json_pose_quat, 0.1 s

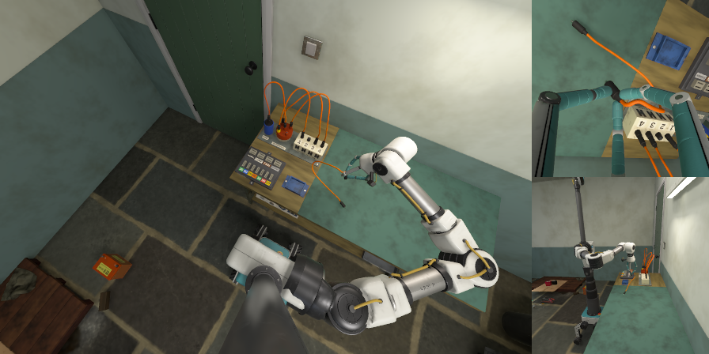R 523 -131 204, 2 26 -97, 18 95 26, 12, tips 0 -20 200, 8 1 196, -8 0 196. Base. Camera 43 17 1067, 32 18 -93, 47 -88 -1
{"arm": {"position": [0.523, -0.131, 0.204], "rotation": [0.001, -0.091, -0.987, -0.130], "gripper": 0.012, "thumb": [0.000, -0.020, 0.200], "index": [0.008, 0.001, 0.196], "middle": [-0.008, 0.000, 0.196]}, "base": [0.000, 0.000, 0.000]}

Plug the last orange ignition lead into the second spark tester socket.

{"arm": {"position": [0.532, -0.064, 0.204], "rotation": [-0.007, -0.055, -0.981, -0.186], "thumb": [0.000, -0.019, 0.200], "index": [-0.009, -0.003, 0.190], "middle": [0.009, -0.003, 0.190]}}
